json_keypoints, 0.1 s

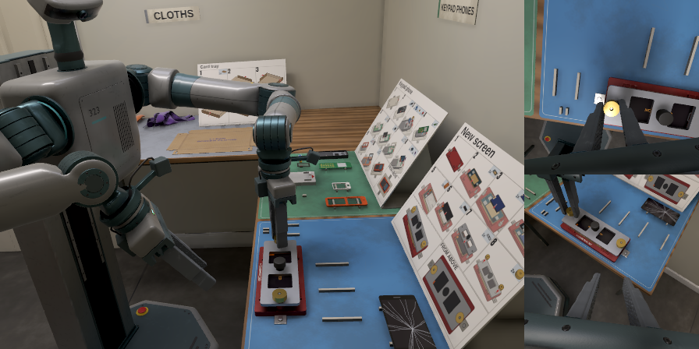R 493 -337 132, 42 33 -85, 63 -78 0, 42. L 570 -82 45, 0 0 -100, 51 -86 0, 27. Camera 769 -854 576, -26 87 -42, 96 26 -7
{"right": {"points": [442.6, -376.8, 233.2, 473.1, -312.8, 131.6, 512.0, -360.8, 131.8]}, "left": {"points": [569.4, -82.1, 164.7, 581.6, -101.9, 44.7, 557.9, -61.5, 44.8]}}

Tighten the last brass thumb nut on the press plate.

{"right": {"points": [442.6, -377.1, 233.1, 473.1, -313.1, 131.5, 512.1, -361.1, 131.8]}, "left": {"points": [570.3, -82.7, 164.7, 568.7, -101.1, 44.7, 572.7, -63.9, 44.8]}}
